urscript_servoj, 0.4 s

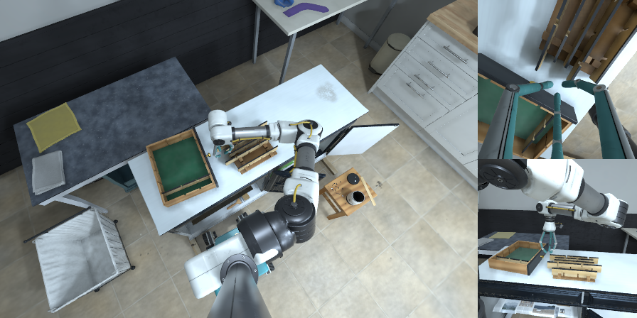R joints 61 47 -76 118 71 -91 -113, 489 -159 117, -3 4 -100, -100 -2 3, 22, tips 0 -17 200, 15 9 199, -16 9 200. Torso joints 456. Camera 31 -34 1156, 34 -17 -92, -45 -89 0
servoj([1.0589, 0.8176, -1.3288, 2.0628, 1.2314, -1.5832, -1.9696])
rq_move(223)
set_thumb([0.000, -0.017, 0.200])
set_index([0.015, 0.009, 0.199])
set_middle([-0.016, 0.009, 0.200])
set_torso([0.456])

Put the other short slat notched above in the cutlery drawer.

servoj([1.0559, 0.9993, -1.2966, 1.9660, 1.2587, -1.5204, -2.2724])
rq_move(222)
set_index([0.016, 0.010, 0.199])
set_middle([-0.015, 0.009, 0.200])
